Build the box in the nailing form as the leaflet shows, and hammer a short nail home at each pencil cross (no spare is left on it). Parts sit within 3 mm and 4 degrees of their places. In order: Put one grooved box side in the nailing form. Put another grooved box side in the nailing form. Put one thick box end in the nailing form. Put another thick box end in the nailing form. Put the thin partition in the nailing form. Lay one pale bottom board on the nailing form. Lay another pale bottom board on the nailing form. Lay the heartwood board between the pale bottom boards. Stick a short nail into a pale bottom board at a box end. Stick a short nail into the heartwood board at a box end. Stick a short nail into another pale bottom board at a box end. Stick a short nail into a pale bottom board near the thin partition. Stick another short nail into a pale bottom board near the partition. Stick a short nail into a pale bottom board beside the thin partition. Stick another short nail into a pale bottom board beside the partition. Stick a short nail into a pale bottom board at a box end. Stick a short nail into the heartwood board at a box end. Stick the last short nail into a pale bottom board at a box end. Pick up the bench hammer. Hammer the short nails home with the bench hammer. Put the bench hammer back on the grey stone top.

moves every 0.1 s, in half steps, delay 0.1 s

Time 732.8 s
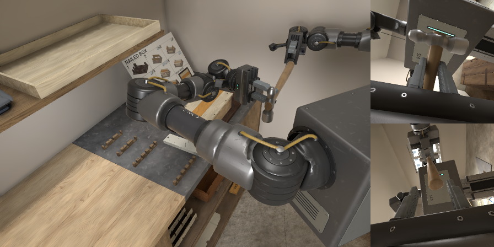C538 R583606467458504409501600504054e671597475 L556604406562498421496600494024e466593400

R406458446547484480500
R410458450547484480500
R420464455541486480500 L496500500498496500500e496498494
R436470465533488485500 L484506503494488502500e481496479
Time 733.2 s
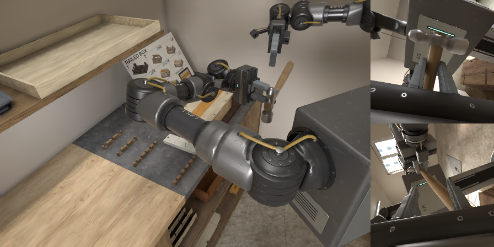C538 R565598457471537411512593535054e651571472 L555604406562498421496600494024e466593400

R459482478524494491500 L466516505486476507500e464496454
R481490489 L450528508480464509500
R494496496504500500500 L440534513476456511500
R502500500 L437536515476454511500
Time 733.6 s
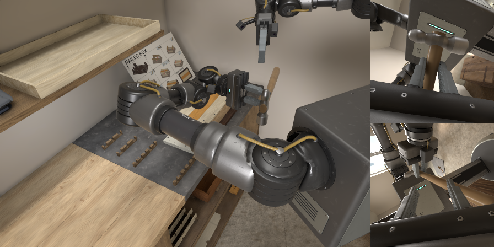C538 R556594452479553418516584551054e638558465 L550607407572495431494599486024e460592393

L437536515477456513500
L435538515477456513500
L446528512482464511500
L470514505490480504500
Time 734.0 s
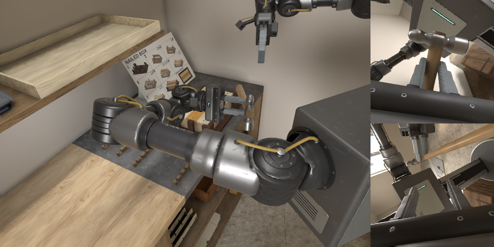C538 R556594452479553418516584551054e638558465 L537614410590492458493594468024e449591374

hold
hold
hold
hold
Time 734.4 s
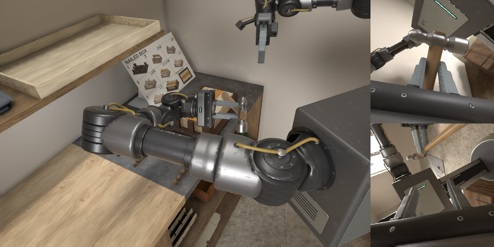C538 R556594452479553418516584551054e638558465 L533616411594493466494593463024e447591369

hold
R498498498
hold
hold
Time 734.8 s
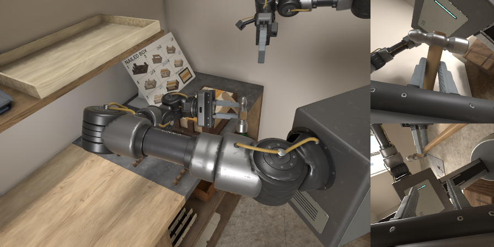C538 R556594452479553418516584551054e638558465 L533616411594493466494593463024e447591369

L500496498
R500500498 L500496498
hold
L498500500498498500500
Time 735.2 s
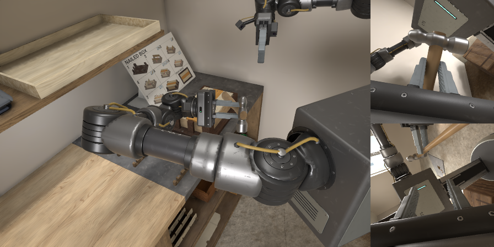C538 R555594452479553418516585551054e638558465 L533616411594493466494593463024e447591368

L476514505492484504500
L450528512482468509500
L431538515478456511500e472506407
L425540513477454513500e473516395
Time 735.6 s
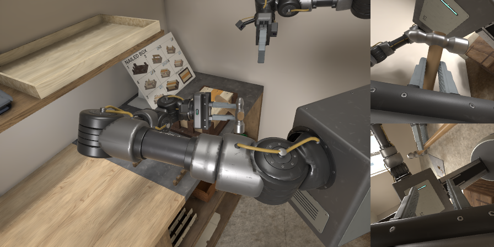C538 R556594452479553418516585551054e638558465 L529619412597494476495590458024e445591363

L427540513477454513500e479516397
L427542515477454513500e486522399
L429542517477456513500e494516410
L425544517477456513500e496518416
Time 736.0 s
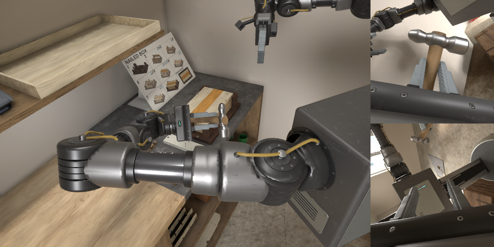C538 R555594451479553418516584551054e638558465 L514627415600501507503583444024e441594343

L423542515477456513500e498516420
L421544514477454513500
L423542513479454513500
L421542514479454513500
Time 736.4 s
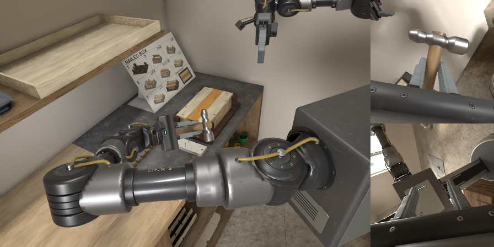C538 R555594452479553418516585551054e638558465 L501635418594512532513575435024e441598328

L421542514479456513500
L419544514477456513500
L418544512477454513500
L418544510479454513500
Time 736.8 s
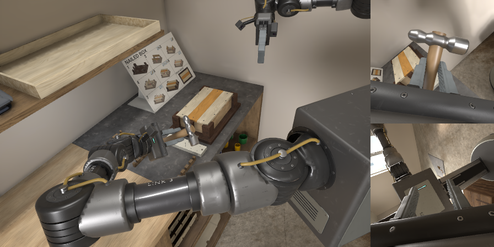C538 R555594452479553418516585551054e638558465 L483645421576529558530565430024e442599317

L416544510479454515500
L416544510479456515500
L418542508479456513500
R502500500 L418542508479454513500
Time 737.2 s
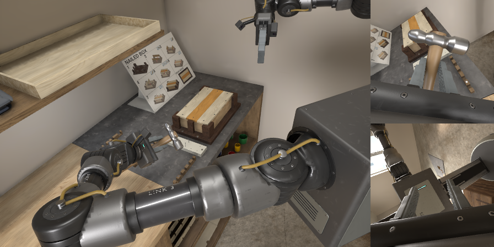C538 R555594452479553418516584551054e638558465 L467654423552545573545558432024e443600311

L418542506479454513500
L418542504479454513500
L416542504479454515500
L420538504481456515500
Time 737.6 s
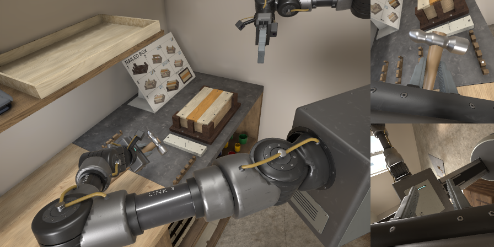C538 R555594452479553418516584551054e638558465 L451663424524560577560553440024e444600311

L432532503482464511500
L452522502488472507500
L474510503494484504500
hold
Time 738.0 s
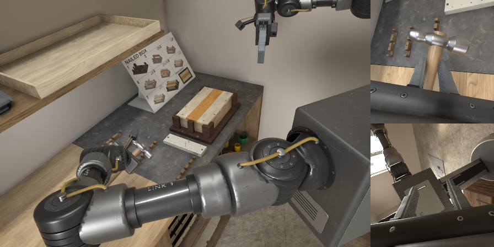C538 R555594452479553418516584551054e638558465 L437670424500570572570551450024e442600315

hold
hold
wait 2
R504500500 L504496500
hold
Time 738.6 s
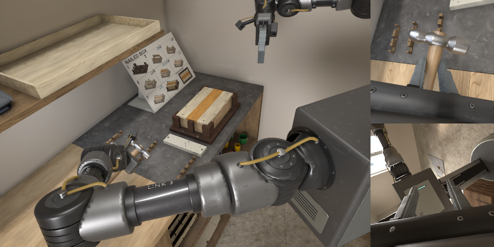C538 R555594452479553418516584551054e638558465 L436671424497570571571551452024e442599316

hold
hold
L500496500
R502498500
Re498508500 Le500504498
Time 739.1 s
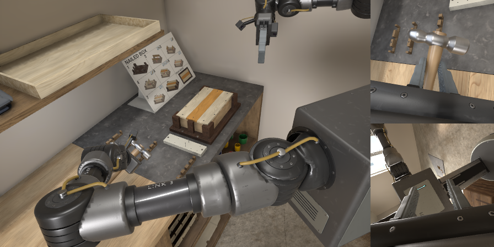C538 R556594452479553418516584551054e638558465 L436671424497570571571551452024e442599316

R502498500e498514498 Le502512496
Re498518496 L502494500e502518492
Re498518496 L502494500500500500500e502524492
Re498522496 Le502528492
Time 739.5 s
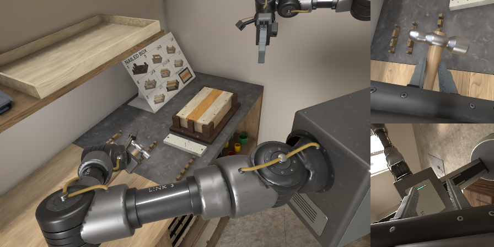C538 R556594452480553418516584551054e638560465 L436671424497570571571551452024e442601316

Re498526496 L502496498e502532490
R502498500e496530494 Le502536490
Re494534494 Le502540492
Re494536492 Le502540494
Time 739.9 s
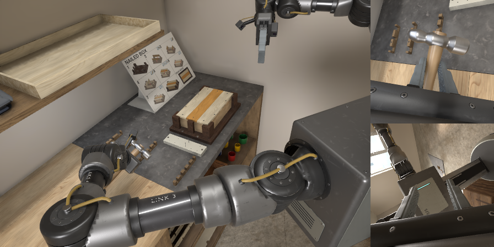C538 R556594452479554418516584551054e638565464 L436671424497571571571551452024e443607314

Re492536492 Le502542496
Re492536492 Le502542496
Re490536492 Le500542498
Re490536490 Le500542500
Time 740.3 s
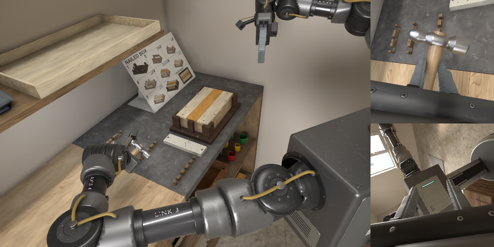C538 R556594452479554418516584551054e637572463 L436671424497571571571551452024e443615313

Re488536491 Le500540500
Re488534491 Le500538502
Re488532491 Le500532502
Re488528491 Le500528504
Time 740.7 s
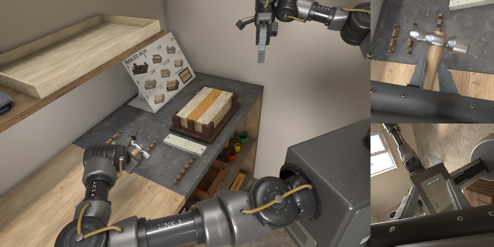C538 R556594452479554418516584551054e635579461 L436671424497570571571551452024e443623313

R502500498e488526493 Le500526502
Re490520494 L502498500e500522502
R502502498e492516494 Le500518502
Re494512498
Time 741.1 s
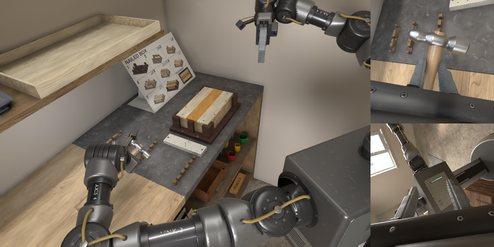C538 R556594452479554418516584551054e632583459 L436671424497571571571551452024e443628314

hold
R502500500
hold
hold
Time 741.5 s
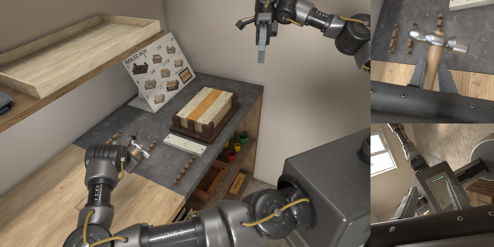C538 R556594452479553418516584551054e632585459 L436671424497571571571551452024e443629314

hold
B502500500
B510500498
L500498500 B522500495
B536500492
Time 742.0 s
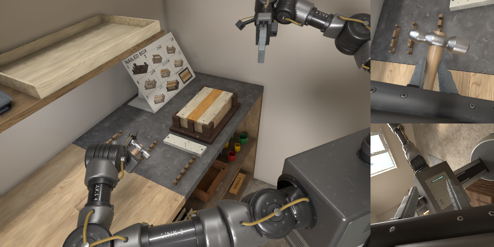C538 R555594452479554418516584551054e631585460 L436670425497570571571551452024e442629316

B548499490
B557499488
B562499487
B566499488
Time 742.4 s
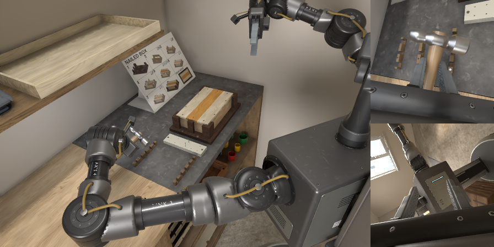C538 R552594468477554419517584551054e628585476 L432671443499570571570551450024e435629337

B567499487
B564499488
B558499489
B548500491
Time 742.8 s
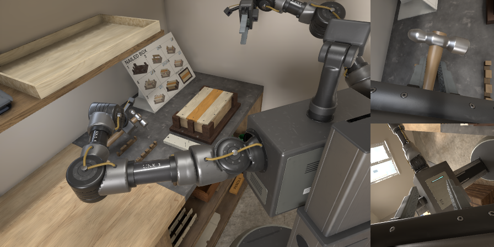C538 R548594495475553419519584550054e624585500 L427671475501571571568551448024e426629369

B537500494
B524500496
hold
hold
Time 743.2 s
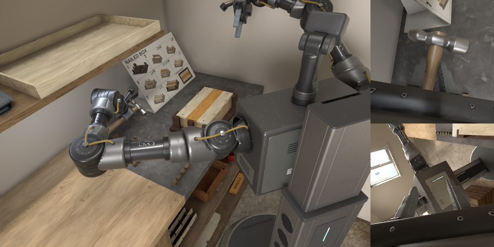C538 R545594515473553420520585549054e622585515 L424671498503571571567551446024e421629387

hold
hold
hold
hold
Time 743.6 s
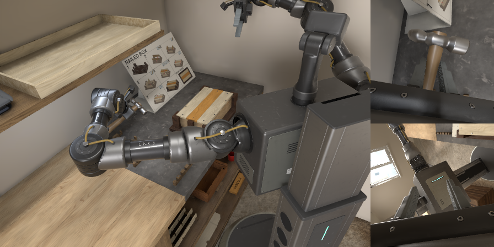C538 R545594514472554420520584550054e622585515 L424671498503570571567551446024e421629388

hold
hold
hold
hold
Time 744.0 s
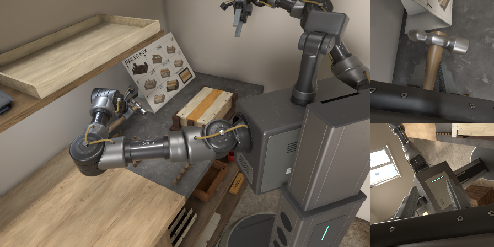C538 R545594515472553420520584550054e622585515 L424671498503571571567551446024e421629388

hold
L486504509494500496500
L469510521488498493500
L446522538479498487500
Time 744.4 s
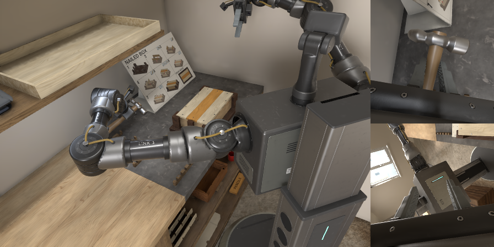C538 R545594515473553420520584550054e622585515 L423671498504571570567550445024e421629388

L434534551473496483500
L433542559471494479500
L441548563469490479500
L455546560471488481500
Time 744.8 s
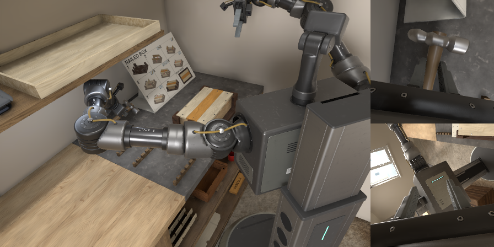C538 R545594515472554420520584550054e622585515 L413676506510580559572536440024e421622408

L471540559471486483500
L488528553473484483500
L504516546473482481500
L516514535479484483500
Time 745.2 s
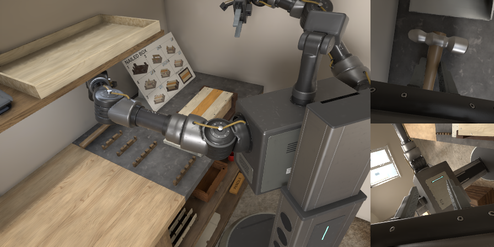C538 R545594515473554420520584550054e622585515 L405686519518589542581511442024e429619438

L519518525483486489500
L513526511490492494500
L504528504
L500522500
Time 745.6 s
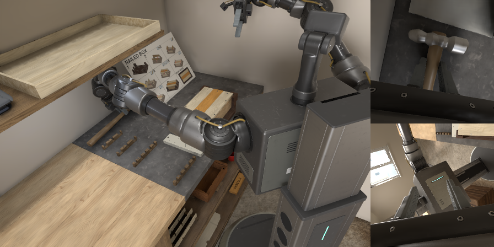C538 R545594515472553420520585550054e622585515 L407690524523591533586497449024e439621457

L500512498
L500504498
hold
hold
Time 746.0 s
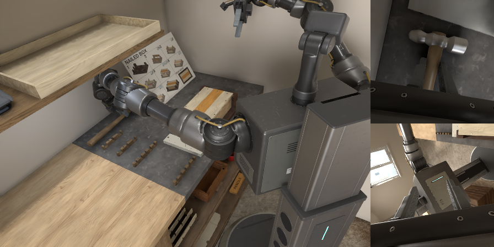C538 R545594515472553420520584550054e622585515 L407693524523591533586497450024e439623457

hold
L500502498500500500522
L500500498
L500498498
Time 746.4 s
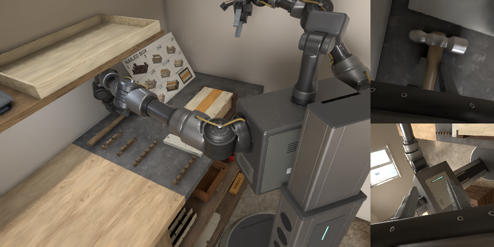C538 R545594515472553420520584550054e622585515 L407693524524591534586496450024e439623457

hold
hold
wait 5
L500502500
hold
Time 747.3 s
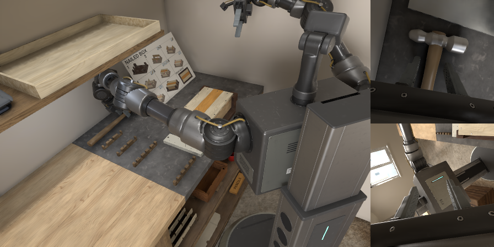C538 R545594515472553420520584550054e622585515 L407693524523591533586496450046e439623457

hold
hold
L498488496
L496474490
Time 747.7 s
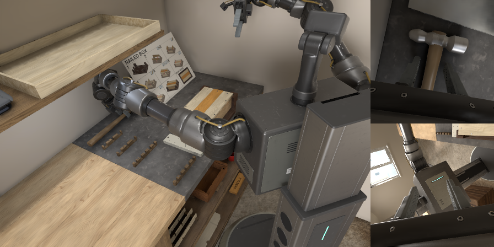C538 R545594515472553420520584550054e622585515 L407693524523591533586496450046e439623457

L497458480500500504500
L505452470502500506500
L520458461507500512500
L534468456511500516500
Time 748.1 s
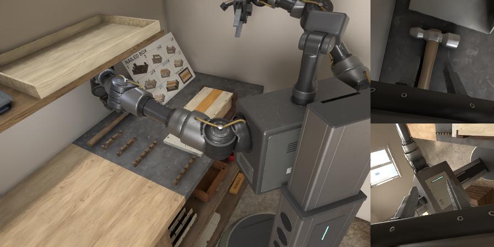C538 R546594515472553420520585550054e622585515 L407686520521592534586499450046e436618451

L546472454513500521500
L558472449515502523500
L562474449517502523500
L552478456515502519500
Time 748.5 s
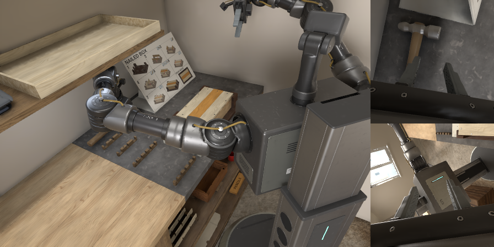C538 R545594515473553420520585550054e622585515 L417680511507590542585517450046e425618425

L537486468509500512500
L519494485504500506500
hold
hold
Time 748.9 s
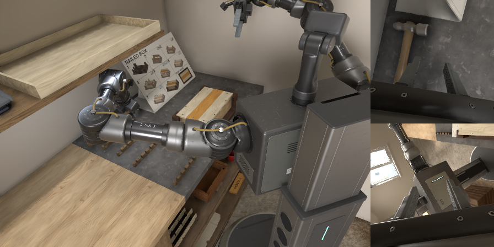C538 R545594515473553420520584550054e622585515 L423678506500588548584527452046e422620412

hold
hold
hold
hold
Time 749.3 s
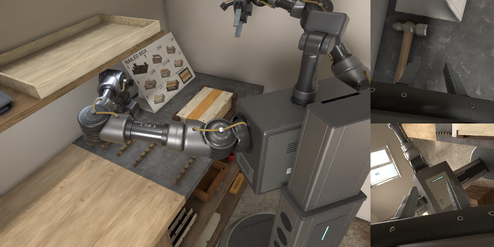C538 R545594515472553420520584550054e622585515 L423678506500588548584526452046e422620412

hold
hold
hold
hold
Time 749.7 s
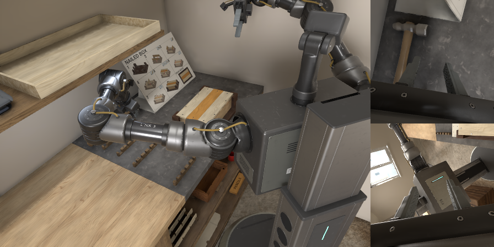C538 R545594515472553420520584550054e622585515 L423678506500588548584526452046e422620412

done
